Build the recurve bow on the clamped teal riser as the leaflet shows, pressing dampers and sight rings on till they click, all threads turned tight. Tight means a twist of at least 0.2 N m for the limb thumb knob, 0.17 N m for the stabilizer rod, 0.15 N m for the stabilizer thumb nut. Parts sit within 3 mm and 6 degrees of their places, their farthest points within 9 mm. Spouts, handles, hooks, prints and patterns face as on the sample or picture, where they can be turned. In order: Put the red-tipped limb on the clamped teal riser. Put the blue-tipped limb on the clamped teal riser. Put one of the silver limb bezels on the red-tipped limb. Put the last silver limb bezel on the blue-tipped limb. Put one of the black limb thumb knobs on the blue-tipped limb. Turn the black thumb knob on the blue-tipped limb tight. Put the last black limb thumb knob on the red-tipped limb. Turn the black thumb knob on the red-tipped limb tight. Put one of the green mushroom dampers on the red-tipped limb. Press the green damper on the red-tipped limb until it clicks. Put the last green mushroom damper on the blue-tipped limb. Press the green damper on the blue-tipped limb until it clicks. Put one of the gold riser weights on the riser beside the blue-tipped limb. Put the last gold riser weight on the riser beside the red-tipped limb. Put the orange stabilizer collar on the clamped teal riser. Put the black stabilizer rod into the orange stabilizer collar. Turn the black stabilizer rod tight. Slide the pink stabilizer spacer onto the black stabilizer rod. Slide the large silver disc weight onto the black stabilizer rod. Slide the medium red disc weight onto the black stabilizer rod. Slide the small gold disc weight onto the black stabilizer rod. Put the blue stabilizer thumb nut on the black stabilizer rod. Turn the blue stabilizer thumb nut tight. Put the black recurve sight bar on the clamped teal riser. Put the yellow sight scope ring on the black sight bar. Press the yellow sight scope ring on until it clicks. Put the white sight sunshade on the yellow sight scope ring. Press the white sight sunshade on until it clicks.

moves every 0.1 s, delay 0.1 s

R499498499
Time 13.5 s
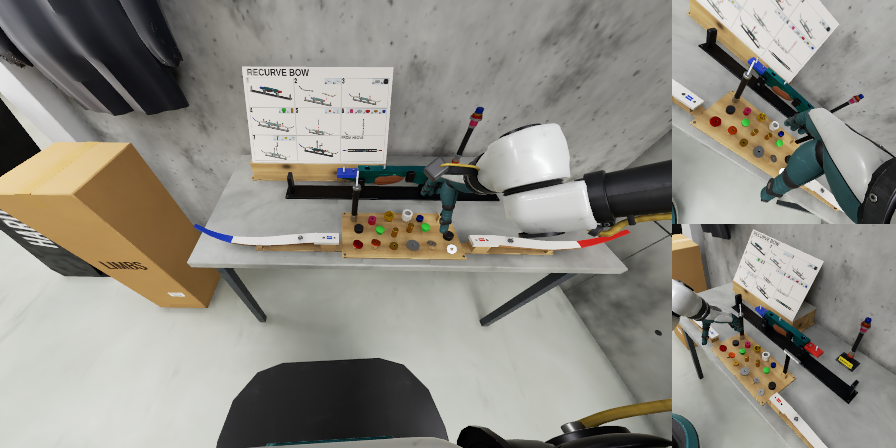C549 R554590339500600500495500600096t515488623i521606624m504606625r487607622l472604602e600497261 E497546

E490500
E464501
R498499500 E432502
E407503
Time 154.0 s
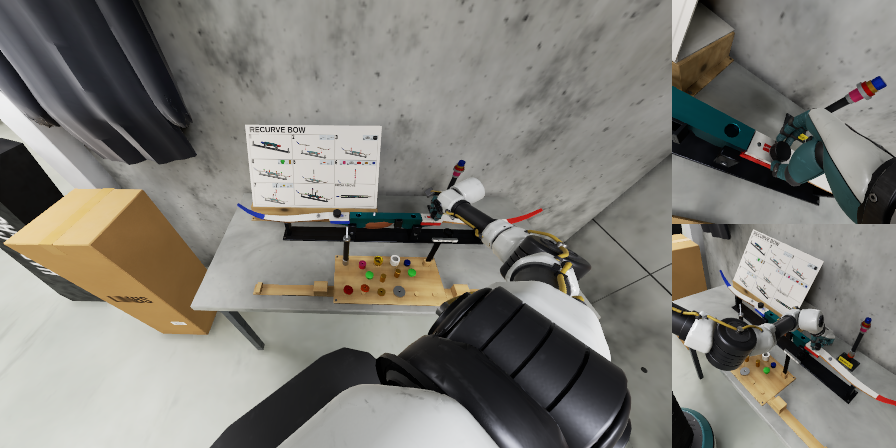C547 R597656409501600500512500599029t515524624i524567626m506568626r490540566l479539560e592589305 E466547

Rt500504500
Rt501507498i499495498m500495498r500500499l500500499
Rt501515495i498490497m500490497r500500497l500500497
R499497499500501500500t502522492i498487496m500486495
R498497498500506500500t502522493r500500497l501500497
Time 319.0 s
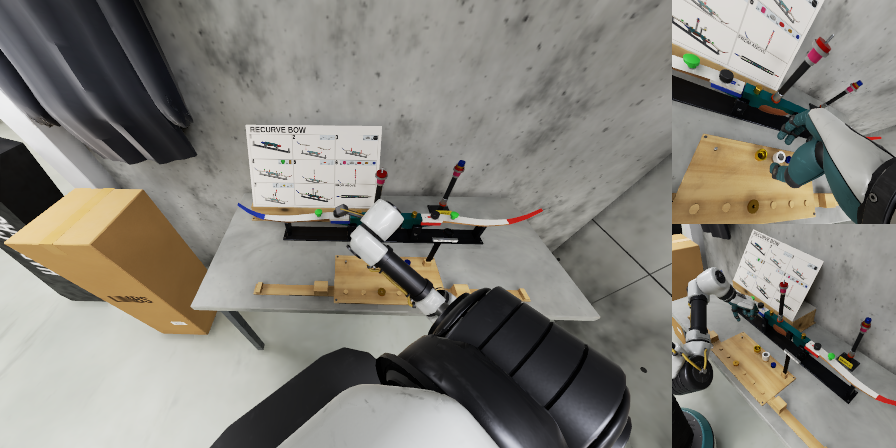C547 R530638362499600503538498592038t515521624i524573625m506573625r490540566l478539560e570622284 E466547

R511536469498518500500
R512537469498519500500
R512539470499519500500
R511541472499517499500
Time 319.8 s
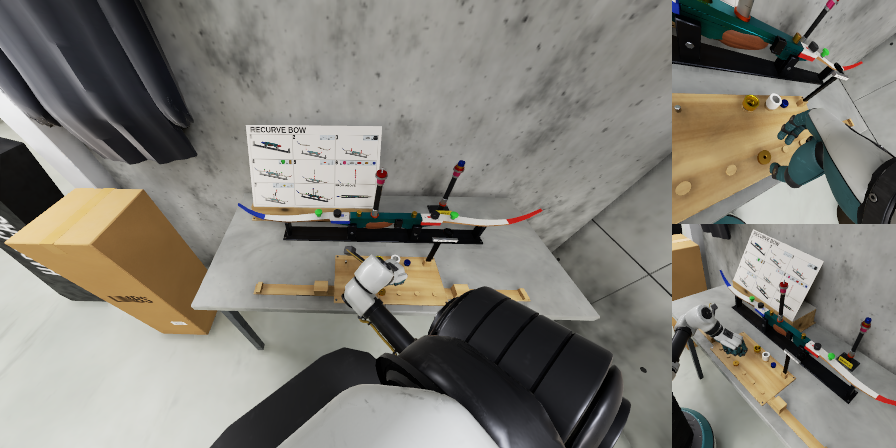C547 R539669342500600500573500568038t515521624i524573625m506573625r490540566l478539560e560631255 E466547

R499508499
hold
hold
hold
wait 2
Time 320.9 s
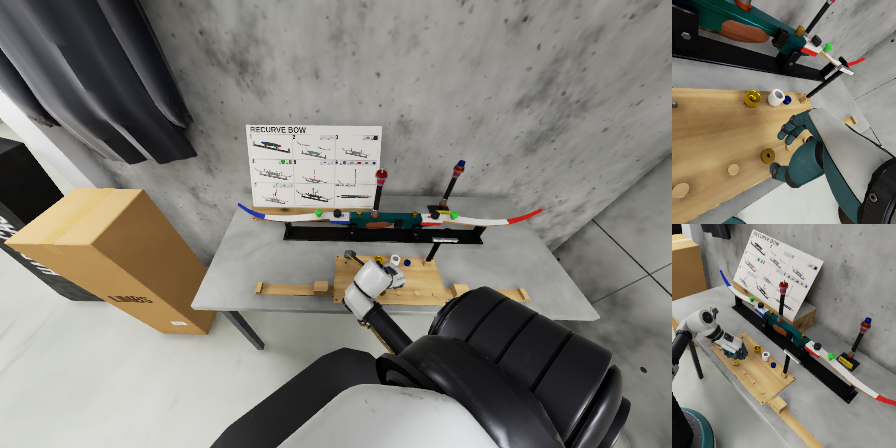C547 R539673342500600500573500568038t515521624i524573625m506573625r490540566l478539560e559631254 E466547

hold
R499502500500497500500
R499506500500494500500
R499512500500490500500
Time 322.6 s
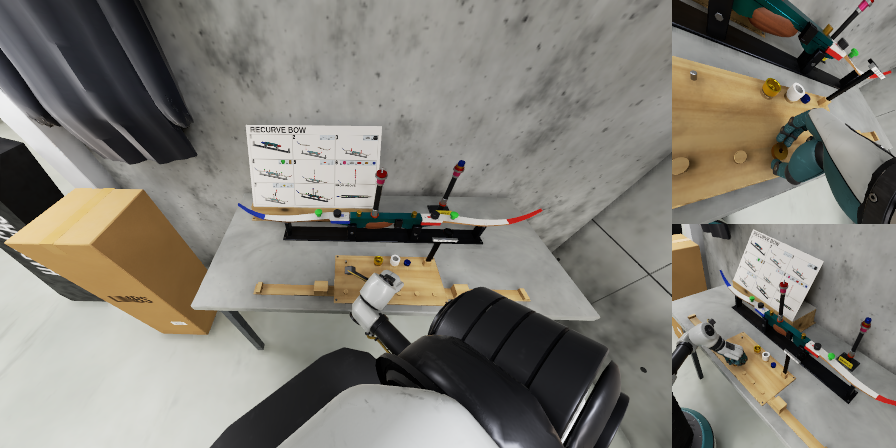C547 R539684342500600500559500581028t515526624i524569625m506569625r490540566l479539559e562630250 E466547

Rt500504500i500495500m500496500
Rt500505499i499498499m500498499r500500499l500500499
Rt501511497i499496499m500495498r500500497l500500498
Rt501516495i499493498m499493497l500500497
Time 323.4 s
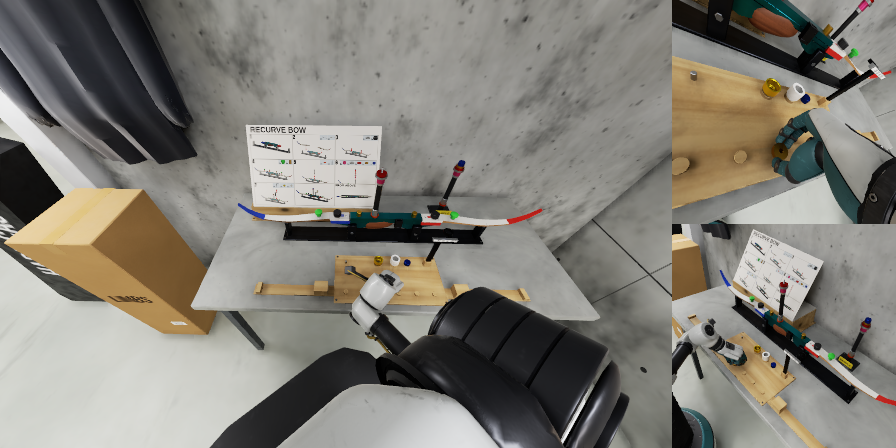C547 R539684342500600500559500581021t515529624i524565626m506565625r490540562l479539556e562630250 E466547

R499467504r500500497l500500498
R500457510
R500450518500499500500i498492497r500501497l500500498
R500447525
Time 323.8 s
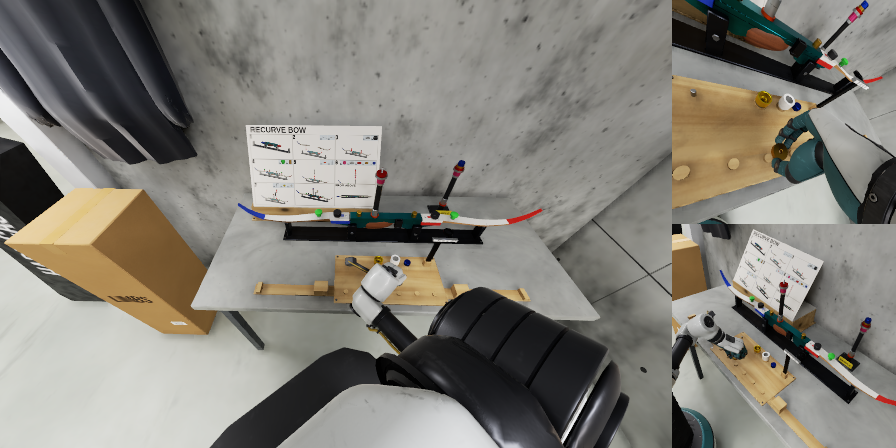C547 R539669345500600500559500581021t515529624i524564626m507564626r491540559l479539553e568628258 E466547

R501448530501499500500
R501450533501499500500r499501499l500501499
R501451535
R501451536500499499500
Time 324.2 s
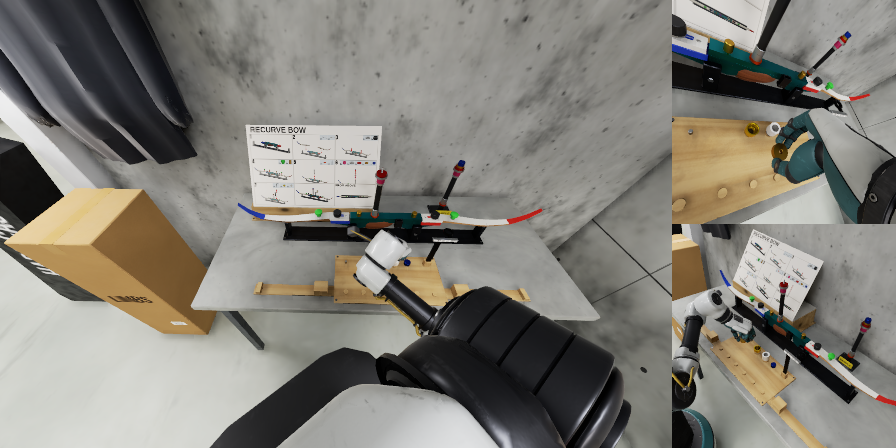C547 R540651355499600501558499581021t515528624i524564625m507564626r490541557l479540552e575623273 E466547

R501452536501499499500r500502499l500501499
R501452536501498500500
R501452536
R501452537501499500500
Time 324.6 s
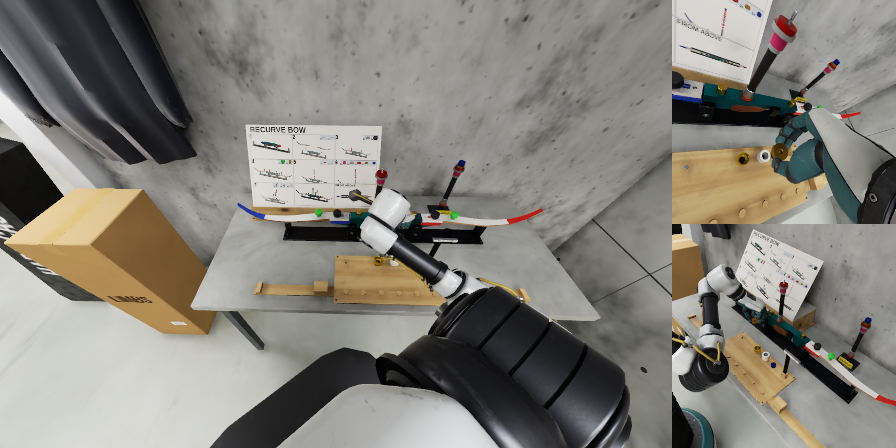C547 R541632370500600502557499582021t515528624i524564625m507564626r490543556l478541551e581611294 E466547

R500453538
R499454539
R497455539
R496456541501500499500
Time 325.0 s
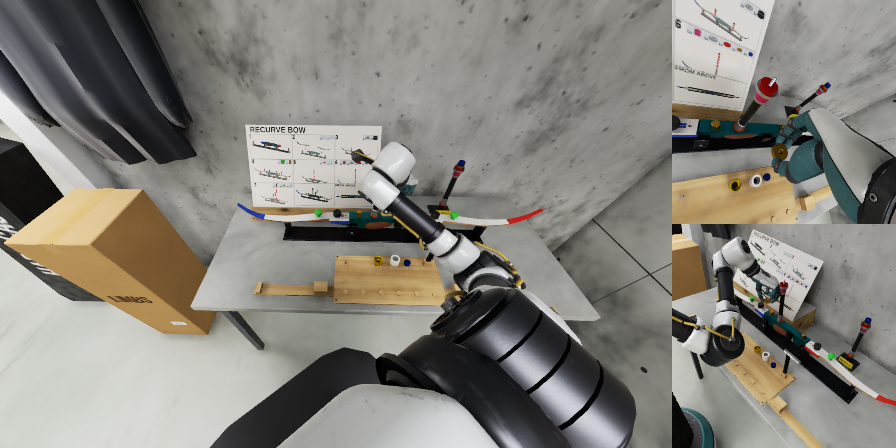C547 R542611387499600502556498583021t515528624i524564625m507564626r490543556l478541551e569605314 E466547

R494458543501501499500
R491468542500502499500
R488481539500503499500
R489495529500503498500
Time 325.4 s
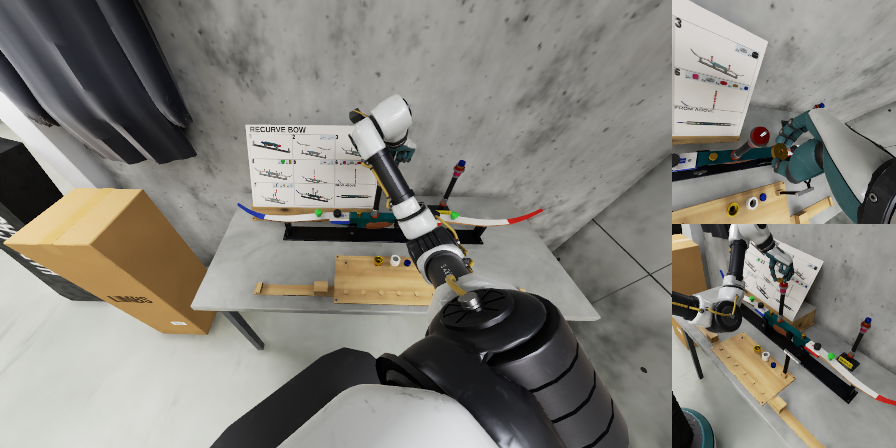C547 R540597403500600502557499582021t515528624i524564625m507564626r490543556l478541551e550601325 E466547

R493506514
R498509503
hold
hold
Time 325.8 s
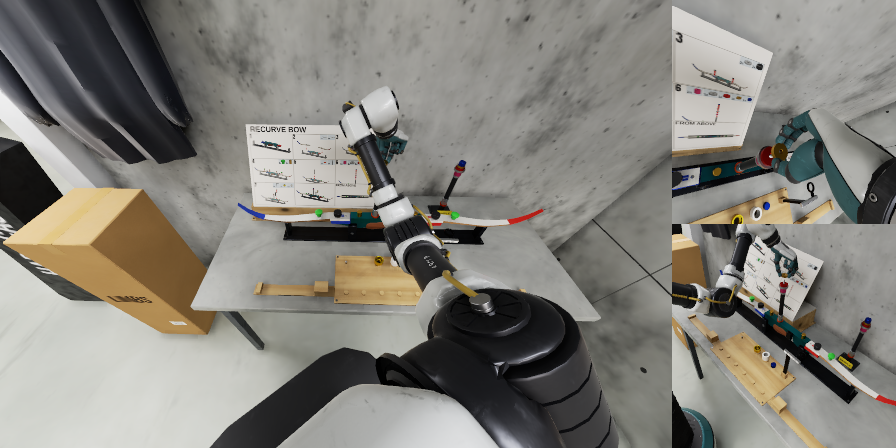C547 R538598411501600501559498581021t515528624i524564625m507564626r490543556l478541551e540599328 E466547

R499498499
hold
hold
R499501498499500500500t502516495i499493498m499491496
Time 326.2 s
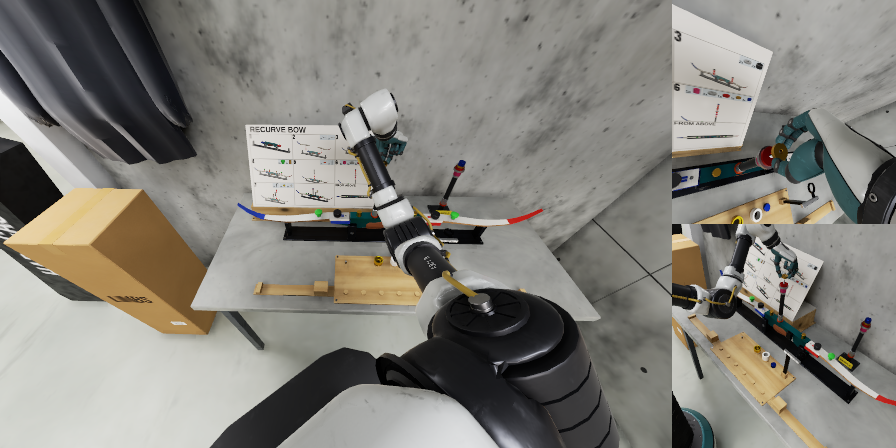C547 R537599411501600502559498581021t515528624i524564625m507564626r490543556l478541551e540599328 E466547

R500504498498500499500
R500505498
R499505499
R499505498
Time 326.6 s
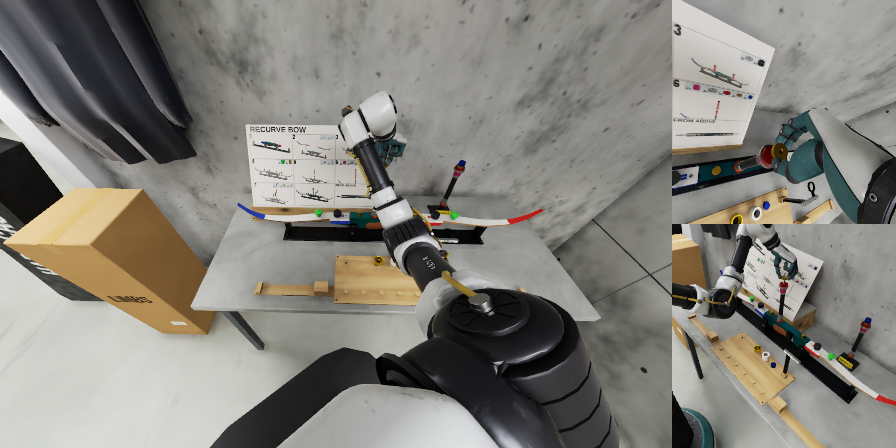C547 R537601411502600500559499581021t515529624i524564625m506564625r490543556l478541551e539599328 E466547

R500504498
R500504498
hold
Ri499492498m500493498
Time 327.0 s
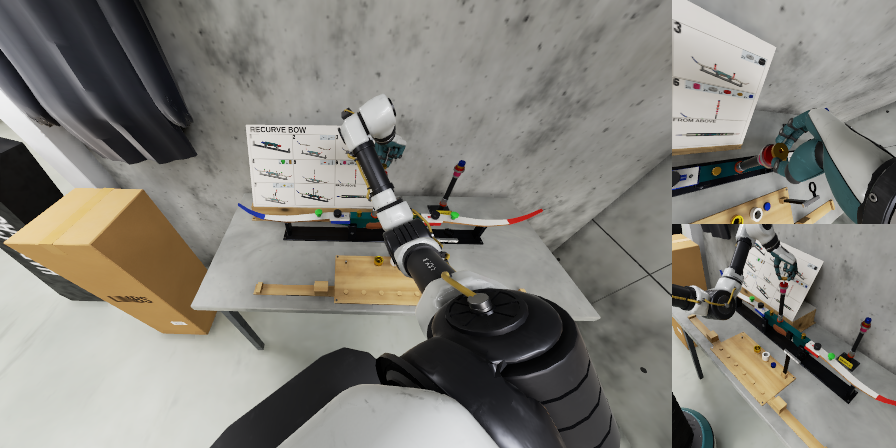C547 R538602411502600500559498581020t516529624i524564625m506564625r490543556l478541551e540600328 E466547

hold
hold
R500502499
R500502500
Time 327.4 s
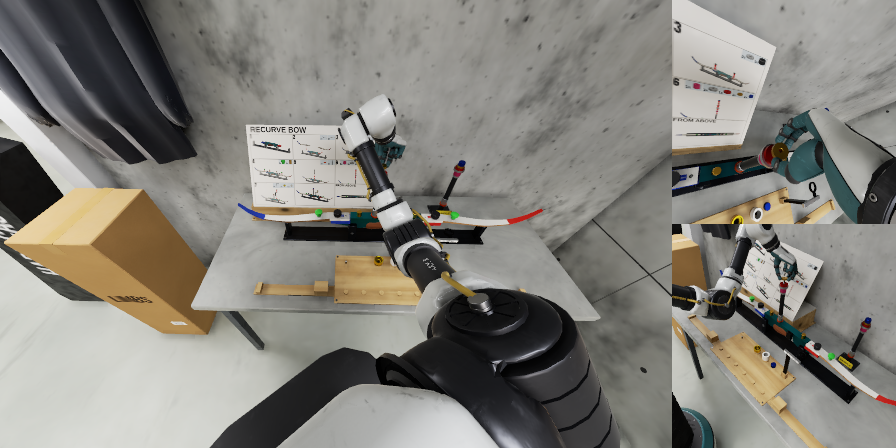C547 R538602411502600500559498581020t516529624i524564625m506564625r490543556l478541551e540600328 E466547

R499502499
R498502498
hold
R500502497
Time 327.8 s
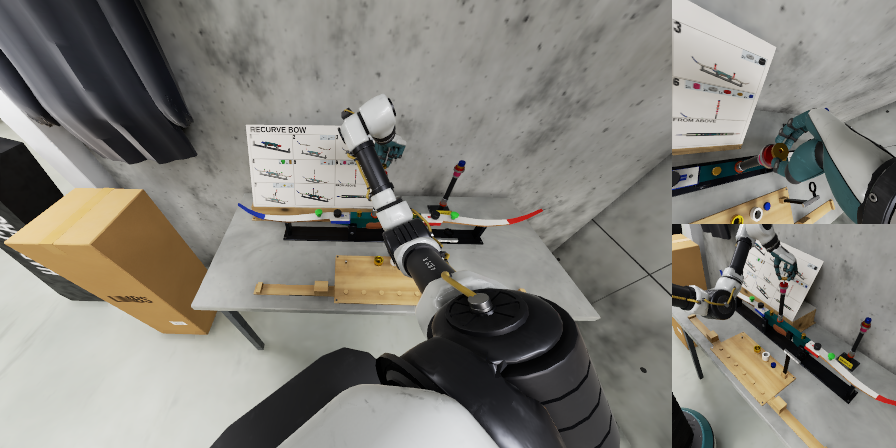C547 R537602411502600500559498581020t516529624i524564625m506564625r490543556l478541551e539600328 E466547

hold
R501502498
R501502499
R500502500
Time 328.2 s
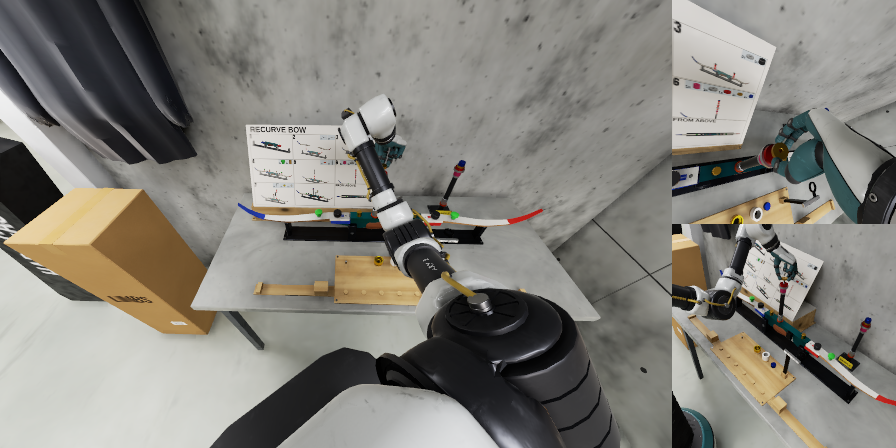C547 R538602411502600500559498581020t516529624i525564626m506564625r490543556l478541551e540600328 E466547

Rt500516496
R499503498
hold
hold
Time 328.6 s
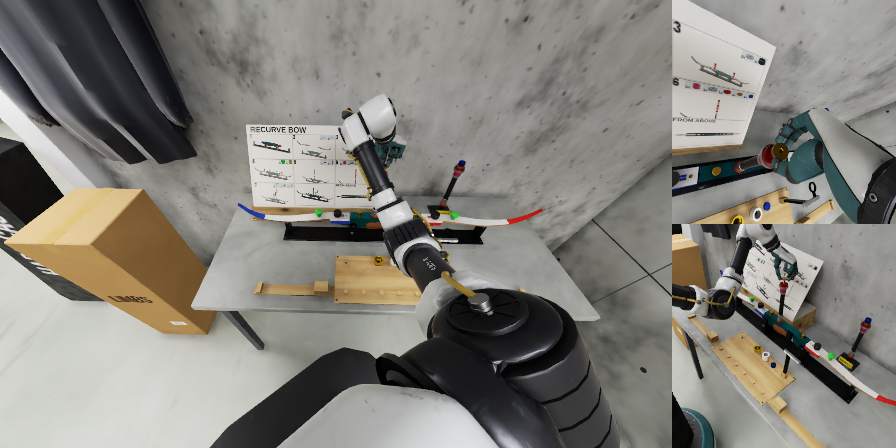C547 R538602411502600500559498581021t515529624i524564626m506564625r490543556l478541551e540600328 E466547

R500499498
R500495498
R500492499
R499489499
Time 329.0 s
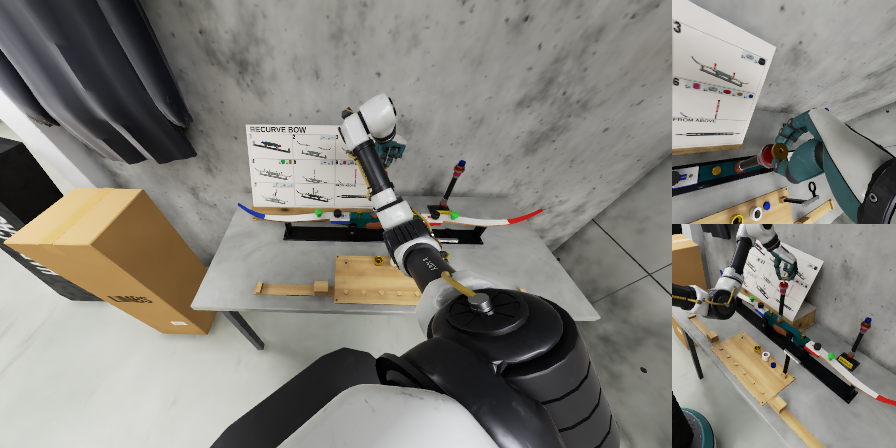C547 R538601411502600500559499581021t515529624i525564626m506564625r490543556l478541551e539599328 E466547

R499491498
hold
hold
R500498498
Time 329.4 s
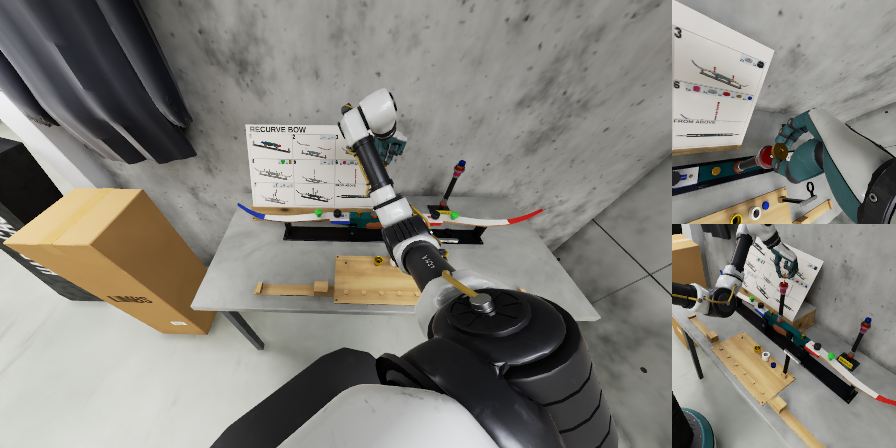C547 R537599411502600500559499581021t515529624i525564626m506564625r490543556l478541551e539599329 E466547

hold
R500499498502500501500
R501500497505500504500
R501502496506500505500
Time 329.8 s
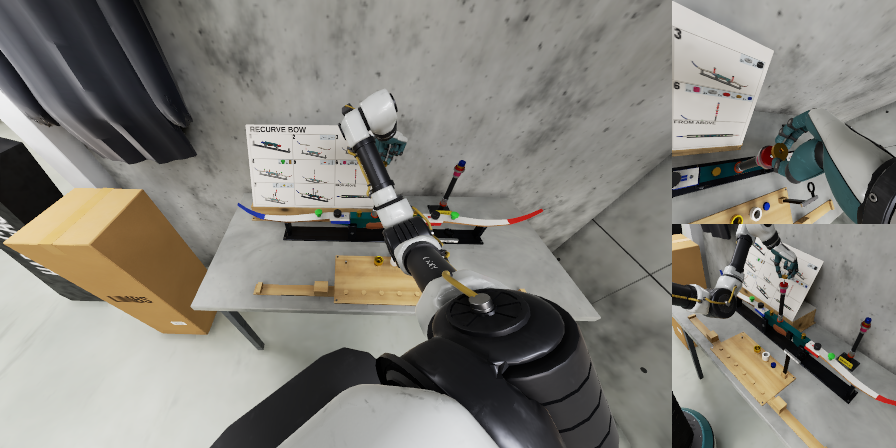C547 R538599411500600503559498581021t515529624i525564626m506564625r490543556l478541551e541600327 E466547

R501504496505500504500
R500505497
R499505498
R499503499
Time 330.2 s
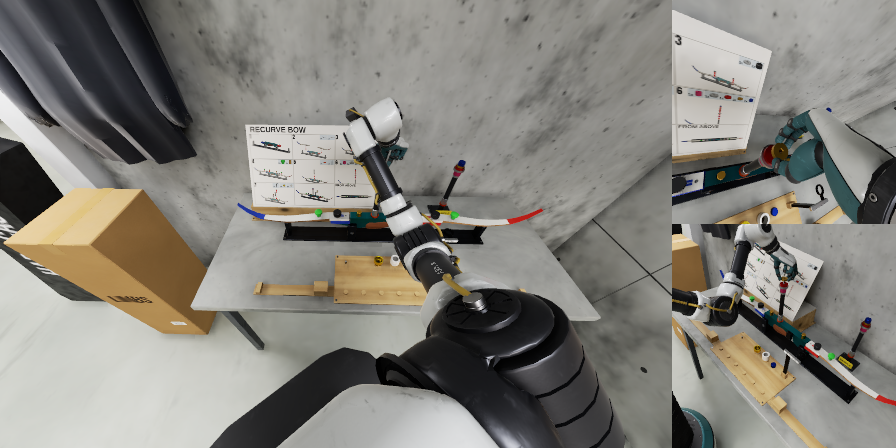C547 R538602410497600507559496581021t515529624i525564626m506564625r490543556l478541551e545602325 E466547

R499501499
hold
hold
hold
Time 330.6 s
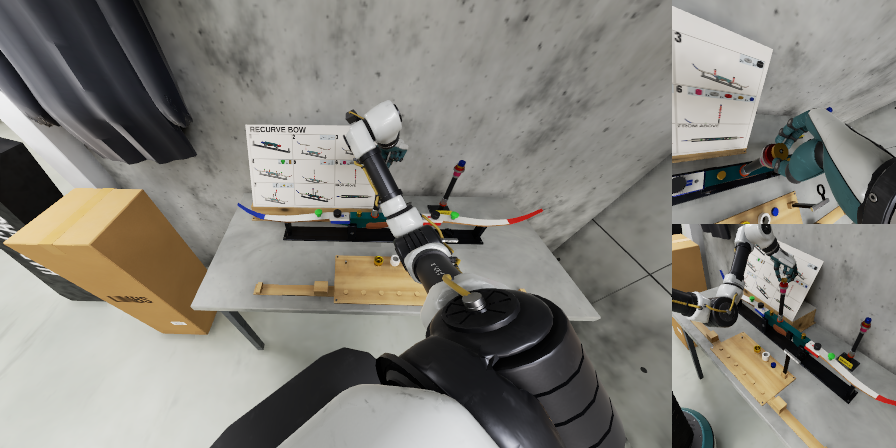C547 R538603410497600507559496581021t514529624i524564626m506564625r490543556l478541551e546602325 E466547

hold
R499498497
Rt503516495i498491497
hold
hold
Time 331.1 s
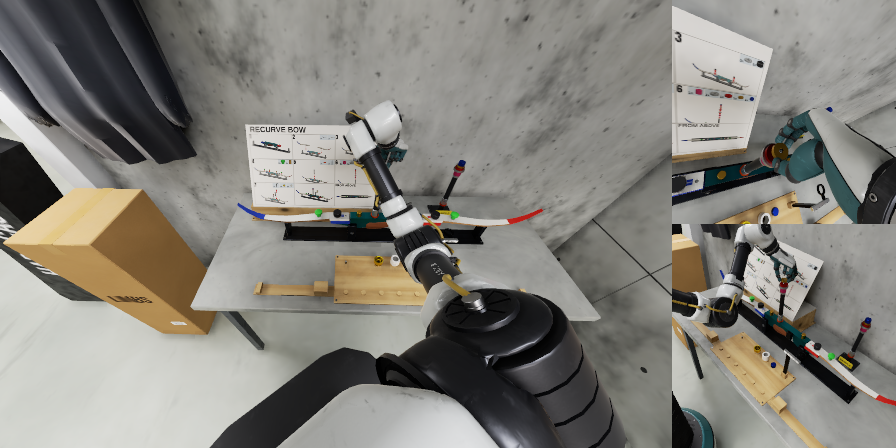C547 R538603410496600507559496581020t514529624i524564626m506565626r490543556l478541551e546603325 E466547

R499500497t503522492i497487496m500488495
R499502498t503526490i497485495m500486494
R499503498t503526490i497484495
R499504498t502520493i498488496m500489495
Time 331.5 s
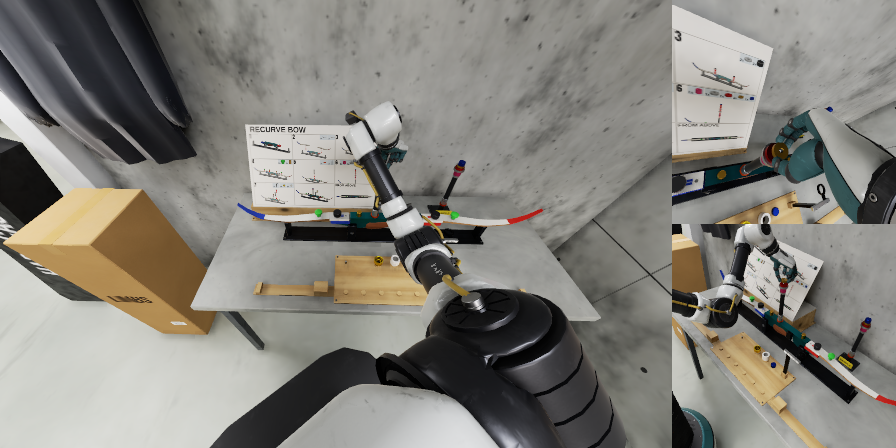C547 R538604410497600507559496581020t515530624i524565626m506565626r490543556l478541551e546603324 E466547

Rt501507498i499496499m500496499
Rt500499500i500501500m500501500
Rt500497500i500503500m500503500
Rt500495500i500505500m500505500
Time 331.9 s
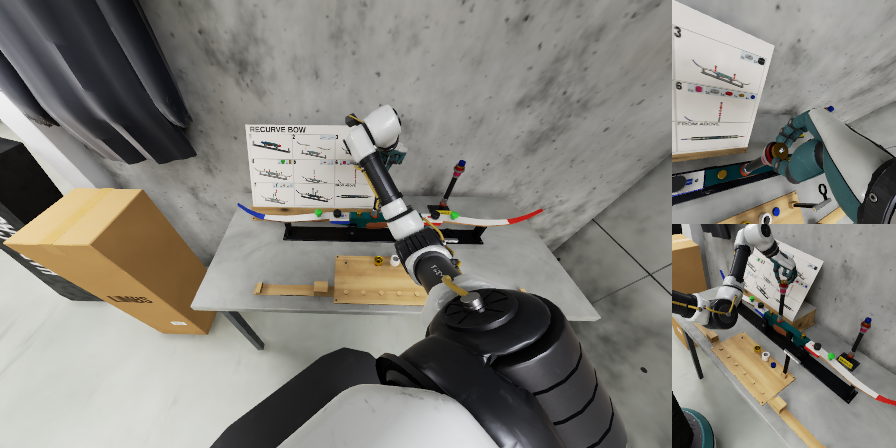C547 R537605410496600507559496581023t515528624i524567626m506567626r490543556l478541551e546604324 E466547

Rt500494500m500504499r500498504l500499503
Rt500496500r500499503
Rr500498506l501498506
R500497499r500499504l501499503
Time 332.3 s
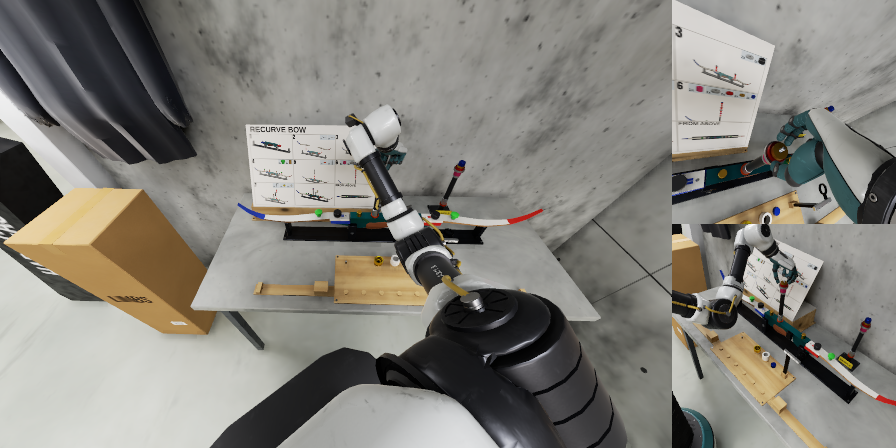C547 R537605410496600507559497581033t515523624i524571626m506571625r490542559l478541553e546604324 E466547

R500492499m500499500r500500504
R502488497m500501500r500500502l500500502
R511490493500500499500m500501500r500500502
R522498489499499498500r500500502
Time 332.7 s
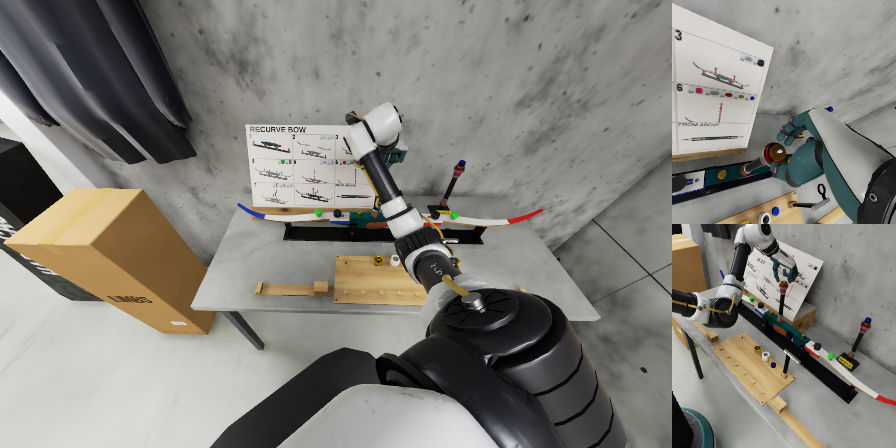C547 R538603410496600507559497581033t515523624i524571626m506571625r490541563l479539557e546603324 E466547

R530515483497498498500r500500502l500500502
R532531478496497498500r500499501
R527542475495496497500r500499501
R519546473495495496500
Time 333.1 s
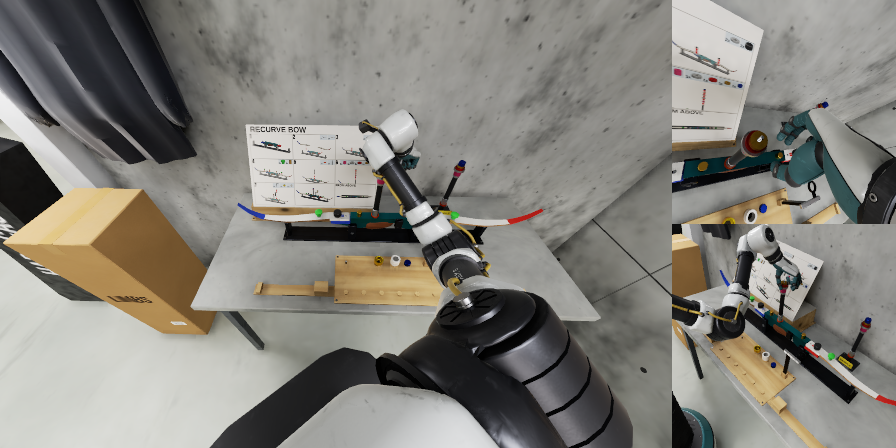C547 R549609404499600504557497582034t515523624i524571626m506572625r490541566l478539559e565602318 E466547

R511548473495495497500
R507550473496495497500
R506550474496495497500
R507550473496495497500
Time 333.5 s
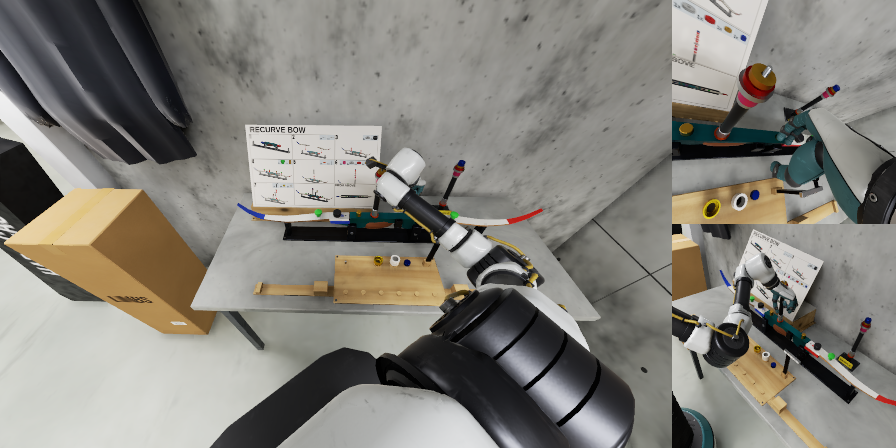C547 R555629393504600497551500586034t515523624i524571626m506572625r490540566l478539560e583600306 E466547

R511549473496496498500
R514548473496496498500
R517547473496496498500
R518546474497497498500
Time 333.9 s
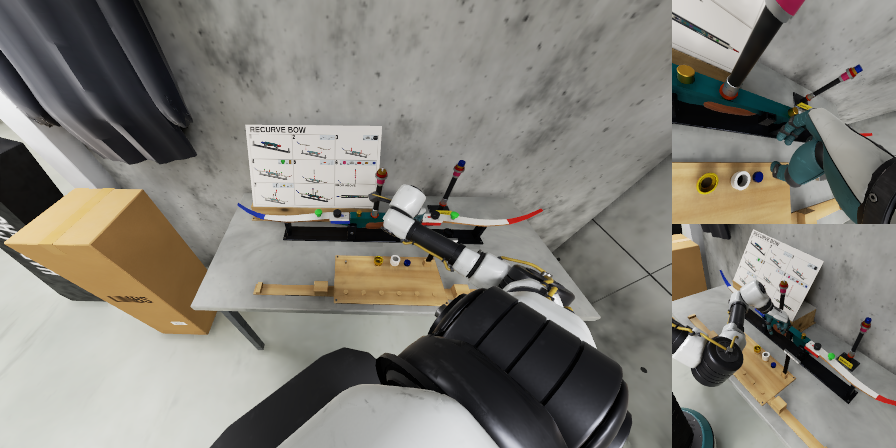C547 R560650382508599492545504589034t515523624i524571626m506572625r490540566l478539560e590601296 E466547

R515543480498498499500
R510538486
R505528493
R502518496
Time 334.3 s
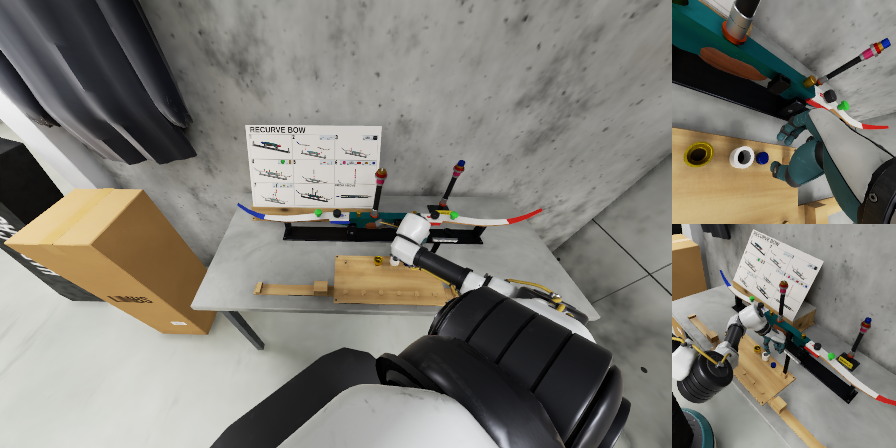C547 R566670373510599489543506590034t515523624i524571626m506572625r490540566l478539560e589607285 E466547

R500508499
hold
hold
hold
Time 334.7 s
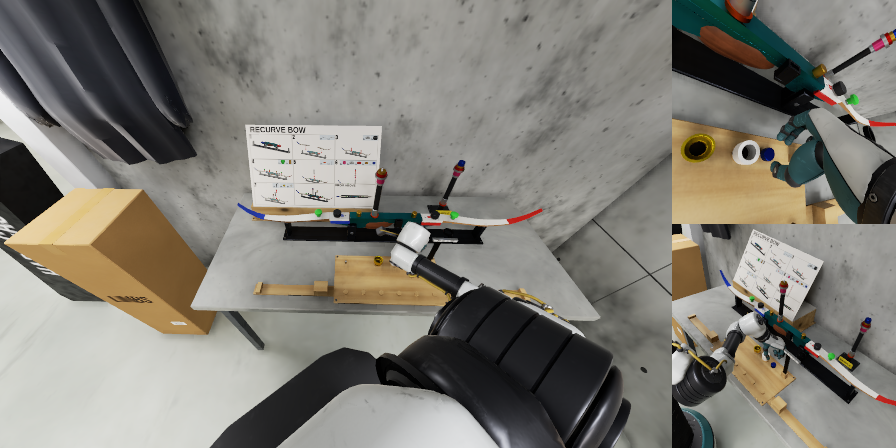C547 R567673373510599489542506590034t515523624i524571626m506572625r490540566l478539560e588609284 E466547

hold
hold
R499498501
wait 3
R499502499
R499506499
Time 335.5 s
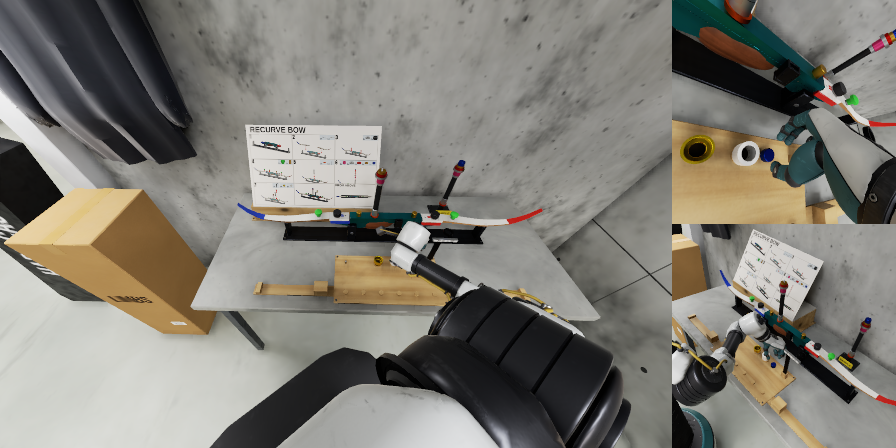C547 R567673373510599489543506590034t515523624i524571626m506572625r490540566l478539560e588609285 E466547

R500512499
R501517498500499499500
R501518497
R501516498
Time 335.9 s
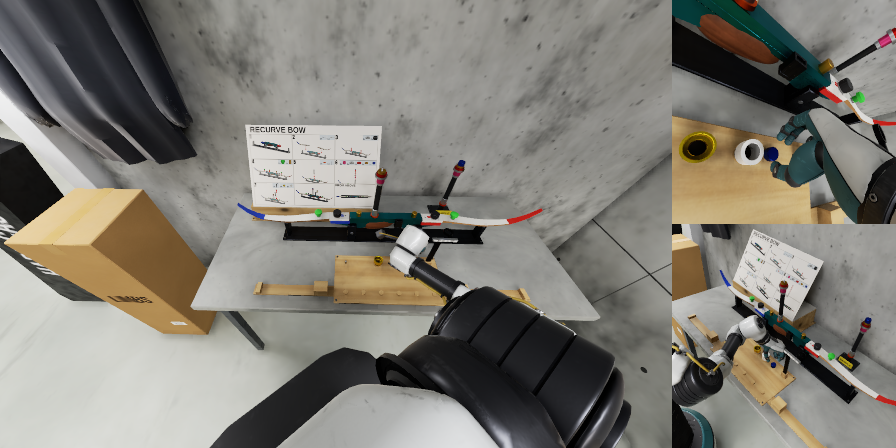C547 R567678373510599489542506591034t515523624i524571626m506572625r490540566l478539560e585613283 E466547

R500512499
R500508499
R499503499
R499500499
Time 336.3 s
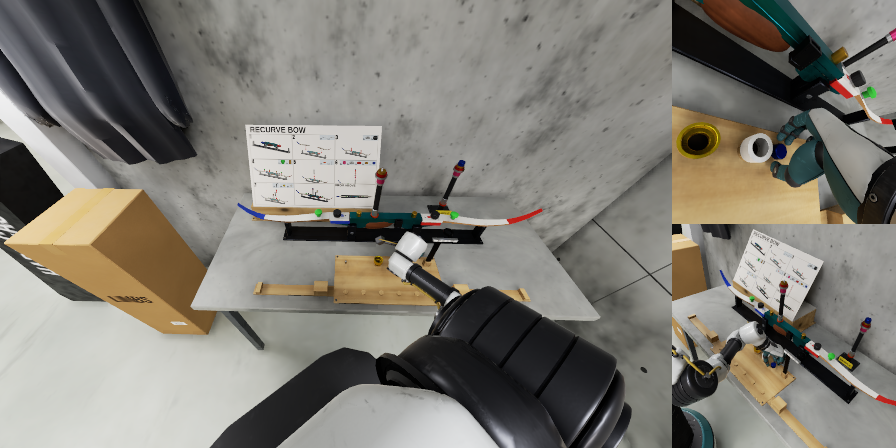C547 R568684373511599489542506591034t515523624i524571626m506572625r490540566l478539560e582616281 E466547

hold
Rt500504500i500493499m500495500
Rt500510500m500489500
Ri500494500
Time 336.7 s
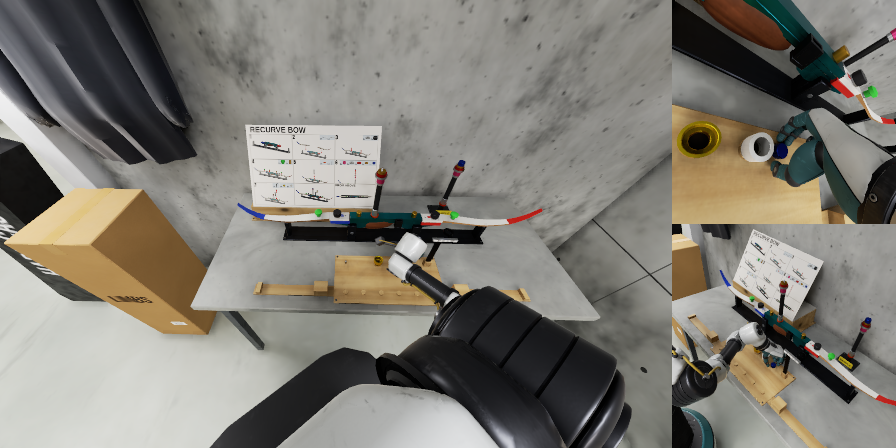C547 R568685372511599489542505591025t515527624i524566625m506567625r490540566l478539560e581616281 E466547

Rt500503500i500496500m500495500
Rt500497500i500496500m500501500
Rt500505499i499499500m500497499r500500499
Rt501512497i499498499m500494498r500500497l501500497
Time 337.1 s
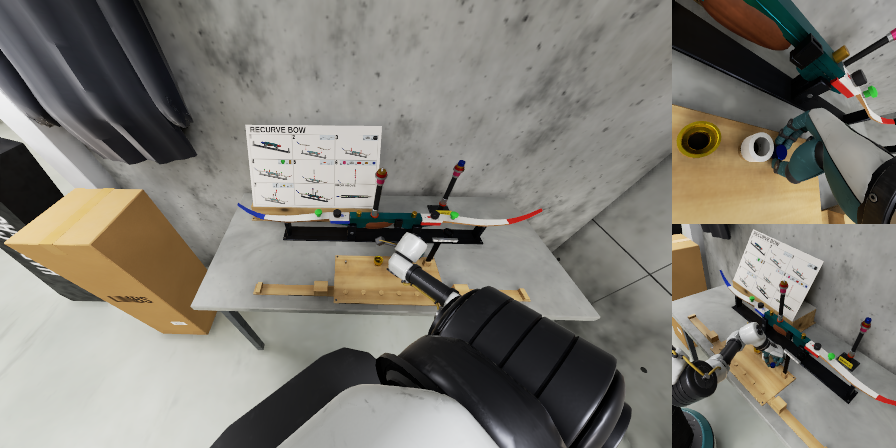C547 R568685372511599489542505591021t515527624i524562625m507564626r490540566l478539560e582616281 E466547

Rt501510498i499499499m500496498
Rt501509498i500497499m499495498r500500497
R499496500m499494498r500500497l501501498
R499493500t500510498i500495499m500493498r500500497l501501498
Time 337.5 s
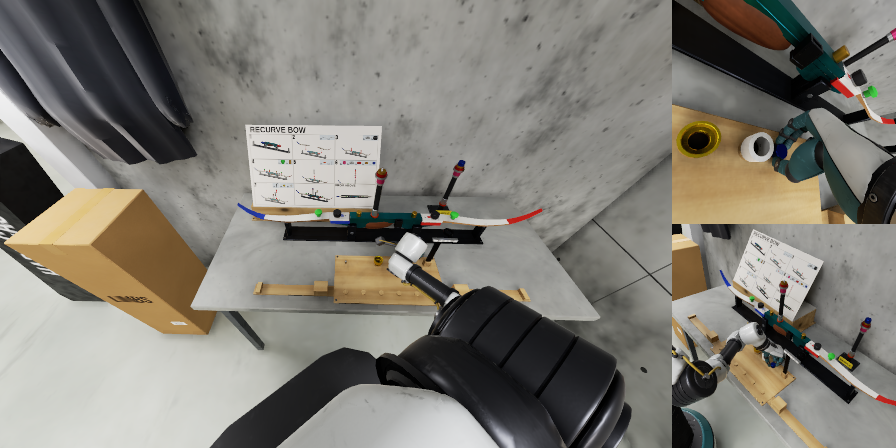C547 R568685372511599489542506591018t515531624i524563625m506563625r490540563l479539557e581616281 E466547

R499489500r500500497l500500498
R499488499t500510497r500500497l500500498
R499488500
R499490500r500501498l500501498
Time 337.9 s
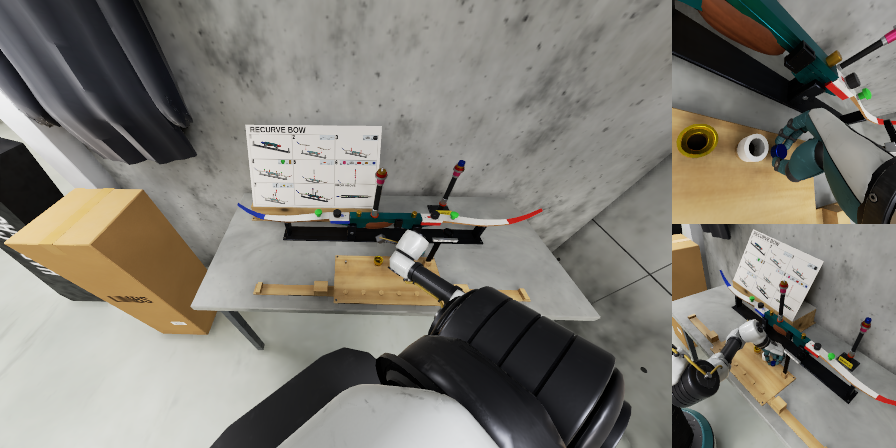C547 R568681372511599489542505591017t515530624i524562625m507563626r491540559l479540554e584614282 E466547

hold
hold
Rr499501499l500501499
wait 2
R497493502r500501499l500500499
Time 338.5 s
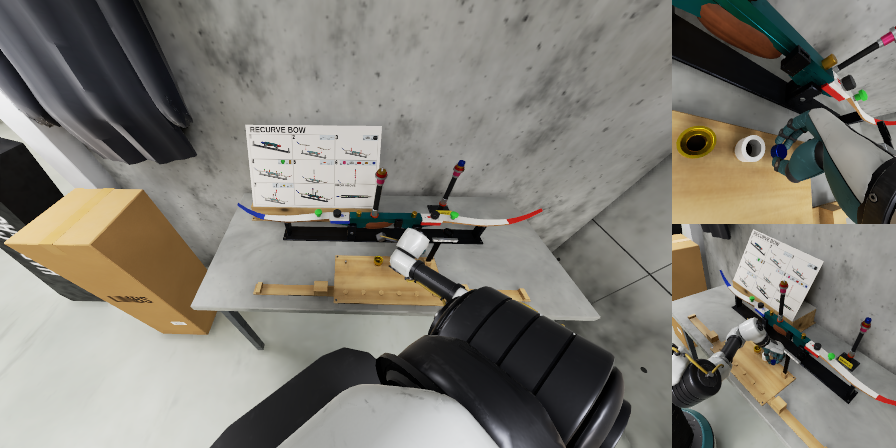C547 R568679372511599489542505591017t515530624i524562625m507563626r490541557l478542552e585613282 E466547

R496487506500498500500
R493476511500496500500
R490468515499495500500
R488457519500494499500
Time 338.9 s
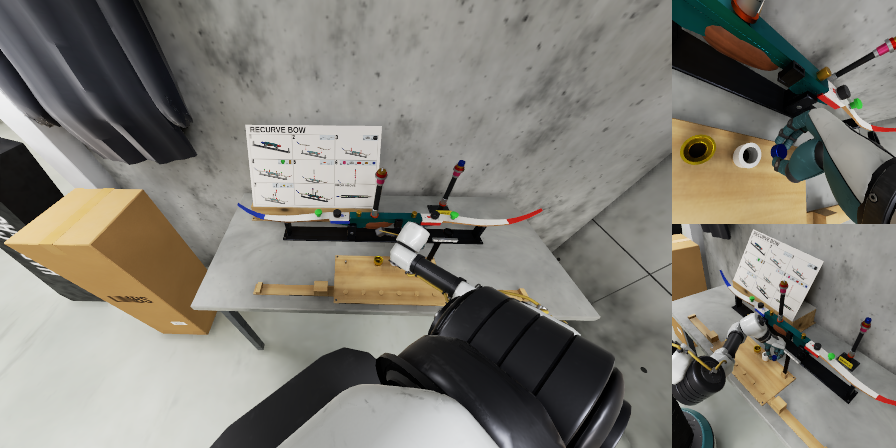C547 R566673375511599489539506592017t515530624i524562625m507563626r490542556l478542551e587610285 E466547

R488449521500494499500
R489445521500493499500
R489445520499493500500
R489445519499493500500
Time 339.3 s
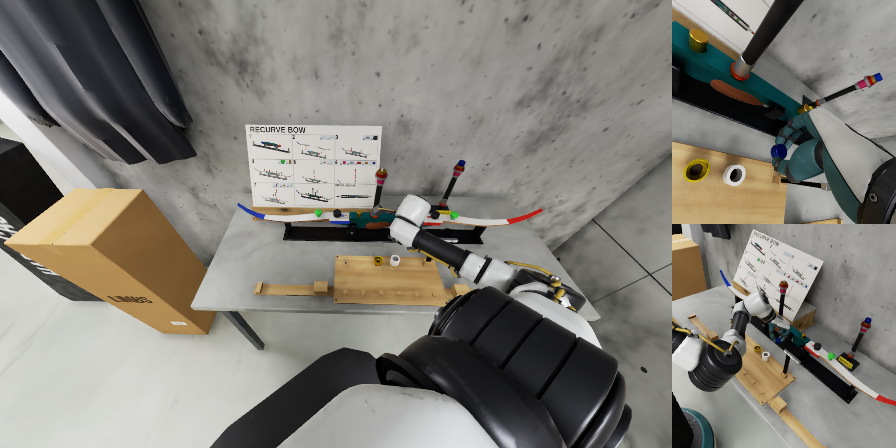C547 R561650385513599490529506596017t515530624i524562625m507563626r490542556l478542551e593596297 E466547

R489445518500493500500
R489444518500493500500
R488444517500493500500
R487445517500493500500
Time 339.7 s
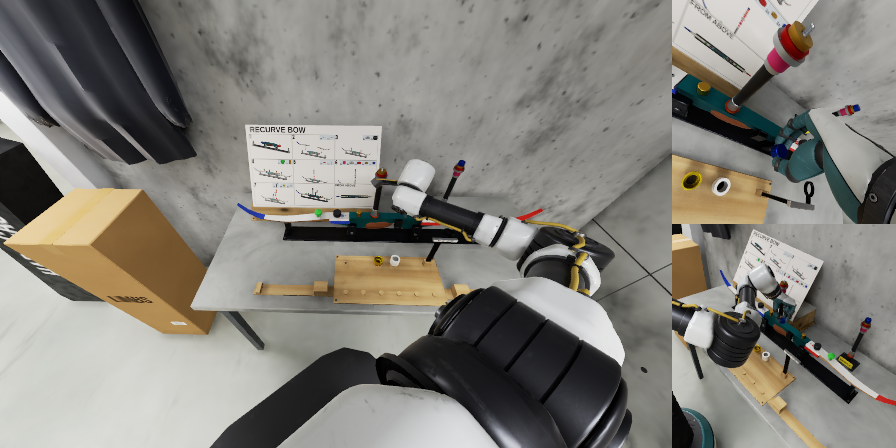C547 R558631391514599491520506598017t515531624i524562625m507563626r490542556l478542551e596582305 E466547

R485445517501492500500
R484448517501492500500
R483451517501493500500
R478456518501492500500t501512497m499492497r500501500
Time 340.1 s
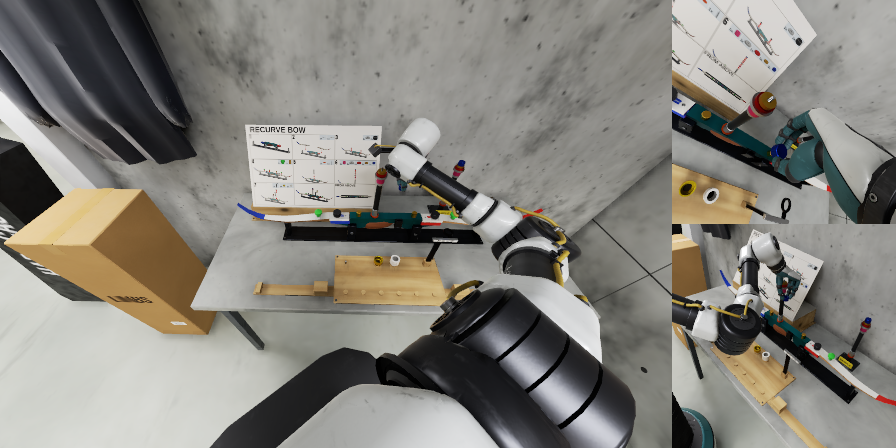C547 R552609399515599494510505599017t515531624i524562625m507563626r490542556l478542551e589584312 E466547

R474459520501491500500t501513496i499495498
R470468521501491500500t501515495i498494498m499491496
R469481521501492500500
R475496516501494500500t501514496
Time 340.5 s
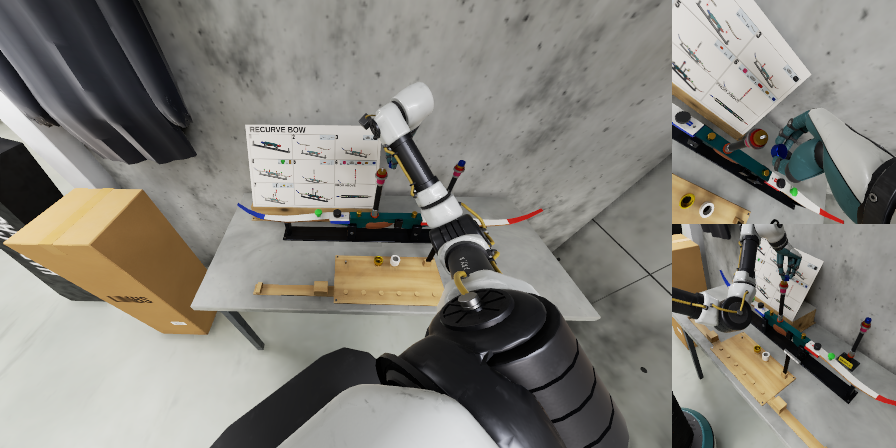C547 R542595407514599496498504600017t515531624i524562625m506563625r490543556l478542551e564594325 E466547

R487505508
R497507501501499500500t501509498i500496499m500493498
R501503498
Rt500510497
